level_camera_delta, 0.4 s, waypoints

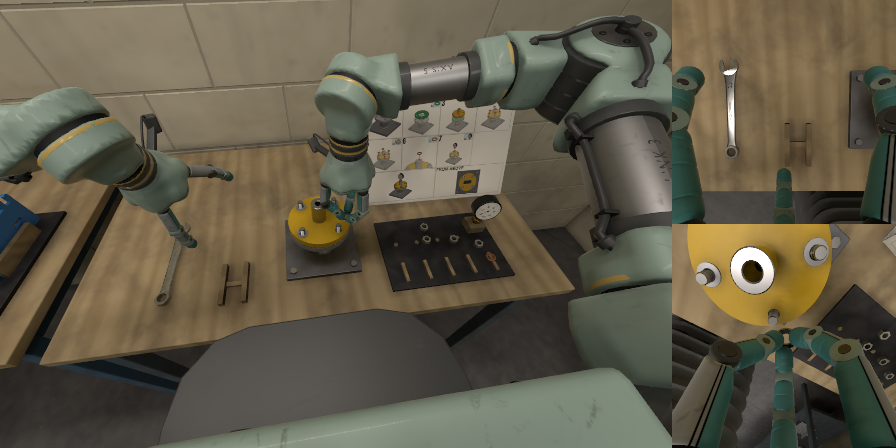R 21 401 345, 1 100 0, 98 -1 21, 8, tips 0 -9 147, 12 7 148, -11 6 148. L -276 361 342, -7 88 47, 80 -23 55, 142, tips 0 82 147, 71 -41 147, -71 -41 147. Base. Head -8 52. Camera 1391, 0 79 62, 100 0 0

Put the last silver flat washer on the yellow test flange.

R484500498500499501492t500509495i488493494m511493493 L500500500500500500499t500500500i500500500m501500500 B500500500
